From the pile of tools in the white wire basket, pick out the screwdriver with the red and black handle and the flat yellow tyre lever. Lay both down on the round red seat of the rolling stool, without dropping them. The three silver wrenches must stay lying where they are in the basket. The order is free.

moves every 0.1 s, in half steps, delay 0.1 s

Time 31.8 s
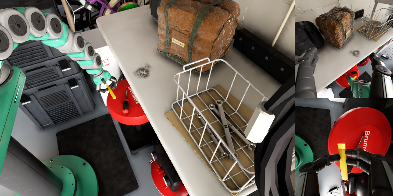C550 R432703443517598514586478546010t500484630i512511631m488512630e406580401 L444575446582557492482513403126t500575645i512426647m488426647e332505446

R509584524496502500500
R510570513498502499500 L499500502
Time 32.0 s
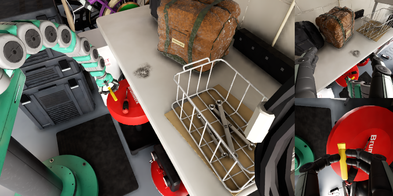C550 R433713447516598510587481546010t500484630i512511631m488512630e409590405 L444575446582557492482513403126t500575645i512426647m488426647e332505446

R506554507
R506534502 L500500500
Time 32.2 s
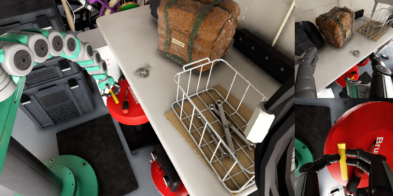C550 R433720448516598509587481545010t500484630i512511631m488512630e411599406 L444575446582557492482513403126t500575645i512426647m488426647e332505446

R504512502501500498500
hold
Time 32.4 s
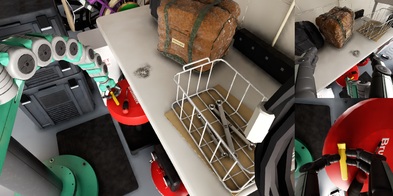C550 R433723448516598509587481545010t500484630i512511631m488512630e411603406 L444575446582557492482513403126t500575645i512426647m488426647e332505446

R502498501
hold
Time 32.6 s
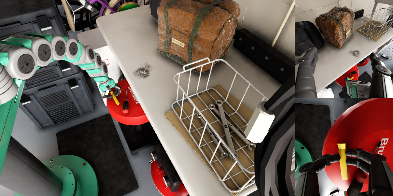C550 R433723448517598509587481545010t500484630i512511631m488512630e411603406 L444575446582557492482513403126t500575645i512426647m488426647e332505446

hold
R502500501
R502504501
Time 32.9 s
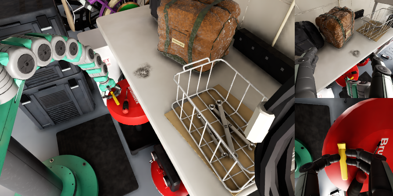C550 R433723448517598509587481545010t500484630i512511631m488512630e411603406 L444575446582557492482513403126t500575645i512426647m488426647e332505446

R500510500
R500512500
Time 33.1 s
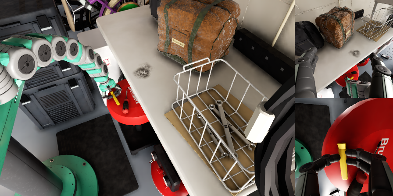C550 R434724448517598509587481545010t500484630i512511631m488512630e411604406 L444575446582557492482513403126t500575645i512426647m488426647e332505446

R500512500t500504498i500497499
R500512500
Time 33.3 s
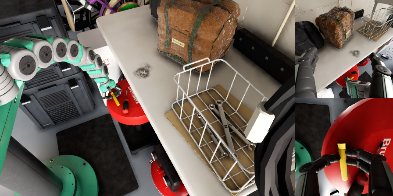C550 R434725448517598509587481545010t500484629i512511631m488512630e411605406 L444575446582557492482513403126t500575645i512426647m488426647e332505446

R500498500
hold
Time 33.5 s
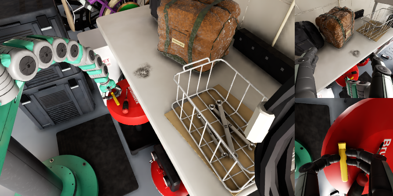C550 R434725448517598509587481545011t500484629i512511631m488512630e411605406 L444575446582557492482513403126t500575645i512426647m488426647e332505446

R500500500
hold
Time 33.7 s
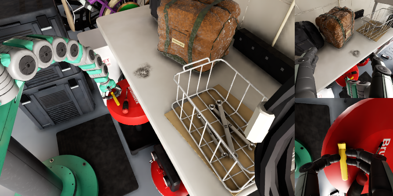C550 R434725448517598509587481545011t500484630i512511631m488512630e411605406 L444575446582557492482513403126t500575645i512426647m488426647e332505446

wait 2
Rt500502499i500498499m500498499
R500498500t500500499i500499500m500499500
R500496500t500499500i500501500m500501500
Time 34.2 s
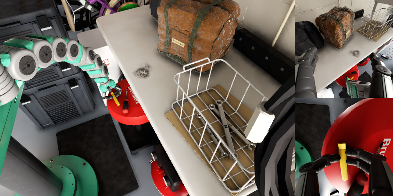C550 R434725448517598509587481545011t500484630i512511631m488512630e411605406 L444575446582557492482513403126t500575645i512426647m488426647e332505446

R500494500t500498500i500502500m500502500
R500482500t500497500i500503500m500503500
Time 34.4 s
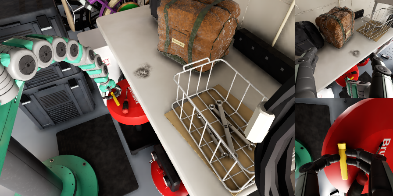C550 R433724448517598509587481545011t500483629i512511631m488512631e411605406 L444575446582557492482513403126t500575645i512426647m488426647e332505446

R500466500t500496500i500505500m500505500
R498442495t500494500i500509500m500508500
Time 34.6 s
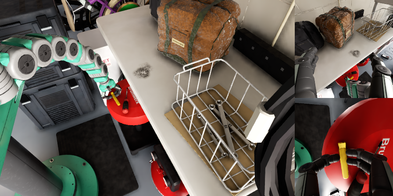C550 R433723448517598510587481545014t500482630i512513631m488513630e411603406 L444575446582557492482513403126t500575645i512426647m488426647e332505446

R490426487t500501500i500503500m500503500
R483416479500500500500t500496500i500507500m500506500
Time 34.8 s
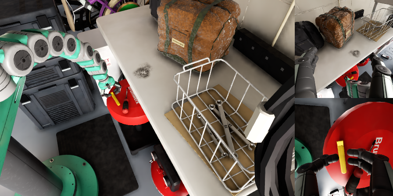C550 R433717448517598510587480545020t500479630i512516631m488517630e410597406 L444575446582557492482513403126t500575645i512426647m488426647e332505446

R479410478503498499500t500492500i500510500m500510500
R478412475505498498500t500489500i500512500m500512500
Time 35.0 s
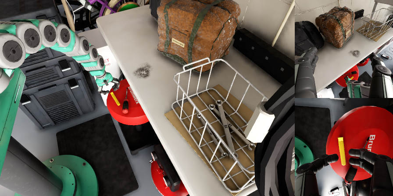C550 R432708446517598511587479545022t500479630i512519631m488519631e407587405 L444575446582557492482513403126t500575645i512426647m488426647e332505446

R479416478508498497500m500509500
R483432484505500498500
